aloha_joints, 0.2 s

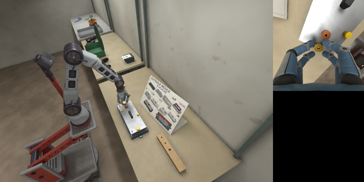R joints 3 18 132 1 30 145, 687 -19 92, 0 1 -100, -86 -51 -1, 20, tips 19 -18 146, 18 18 147, -18 18 146, -18 -18 147. Torso joints 378. Base. Camera 539 -878 1035, 22 68 -69, 91 -41 -11
[0.057, 0.317, 2.298, 0.026, 0.527, 2.527, 0.16, 0.019, -0.018, 0.146, 0.018, 0.018, 0.147, -0.018, 0.018, 0.146, -0.018, -0.018, 0.147, 0.378, 0.000, 0.000, 0.000]

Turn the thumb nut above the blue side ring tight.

[0.052, 0.318, 2.297, 0.013, 0.535, 2.026, 0.16, 0.019, -0.019, 0.146, 0.018, 0.019, 0.146, -0.018, 0.019, 0.147, -0.018, -0.017, 0.147, 0.378, 0.000, 0.000, 0.000]
